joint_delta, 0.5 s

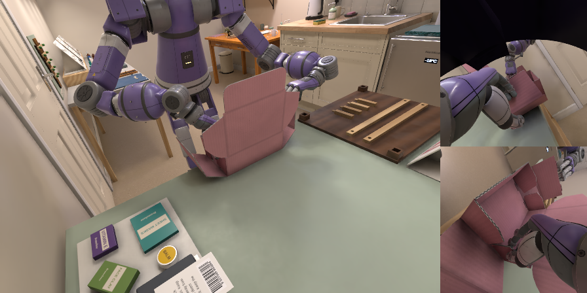R joints 55 42 -58 109 47 -54 -48, 468 -86 838, 50 -15 -85, -2 98 -18, 0, tips 16 38 124, 25 50 124, 3 50 124, -12 49 120. L joints 30 34 5 80 104 -96 -89, 400 238 873, 4 -56 -83, -7 83 -56, 42, tips 15 -18 124, 21 -75 125, 4 -75 125, -12 -76 122. Torso joints 469. Base. Camera 1016 -284 1261, -78 29 -56, 43 89 -14

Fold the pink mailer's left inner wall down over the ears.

R502498499494504499497500t501527488i495485492m501492496r500499500 L503430498479543506482501t500501500i500500500m500500501r500500500 B500500500
